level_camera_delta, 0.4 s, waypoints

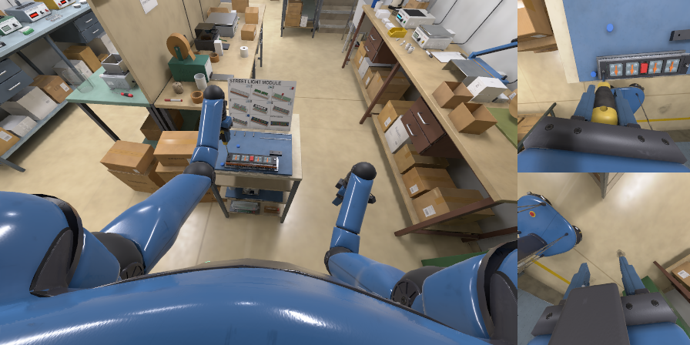R 376 747 333, 0 100 0, 64 0 77, 56. L -169 619 594, 0 100 0, 94 0 -34, 33. Base. Camera 845, 0 84 54, 100 0 0

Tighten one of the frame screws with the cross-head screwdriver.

R500500500 L499505501500572500468 B500500500
